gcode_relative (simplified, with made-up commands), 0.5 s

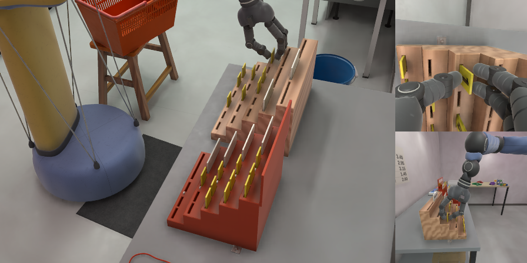R 884 -318 134, 37 -7 -92, 91 -16 38, 14, tips 0 -10 176, 15 27 178, -15 27 178. Base. Camera 937 -1644 1054, -16 71 -69, 98 18 -4

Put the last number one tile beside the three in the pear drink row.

G91 G1 X0.0 Y0.0 Z0.0 A0.0 B0.0 C0.0 S0.0
M100 (thumb) 0.0 9.9 -6.0
M100 (index) 0.0 -10.1 0.3
M100 (middle) 0.0 -9.5 0.3
